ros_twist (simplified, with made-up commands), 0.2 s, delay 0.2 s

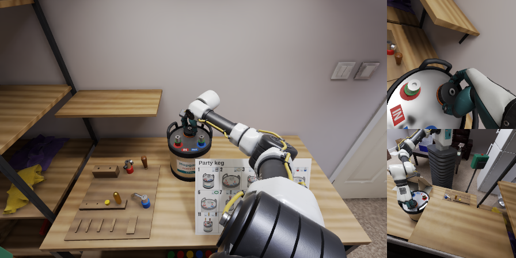R 443 -651 215, -1 1 -100, 93 -37 -1, 51, tips 14 16 124, 24 82 126, 6 82 125, -10 41 58, -21 40 52. Base. Head -56 38. Camera 40 -80 772, 44 -65 -62, -83 -56 0

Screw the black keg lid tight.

twist: {linear: {x: 0.001, y: -0.002, z: 0.000}, angular: {x: 0.00, y: 0.01, z: -1.92}}
gripper: {position: 0.037}
thumb: {thumb_x: 0.000, thumb_y: 0.000, thumb_z: 0.000}
index: {index_x: 0.000, index_y: 0.000, index_z: 0.000}
middle: {middle_x: 0.000, middle_y: 0.000, middle_z: 0.000}
ring: {ring_x: -0.001, ring_y: 0.004, ring_z: -0.005}
little: {little_x: 0.000, little_y: 0.000, little_z: 0.000}
cmd_vel: {linear: {x: 0.000, y: 0.000}, angular: {z: 0.00}}
head: {pan: 0.00, tilt: 0.00}
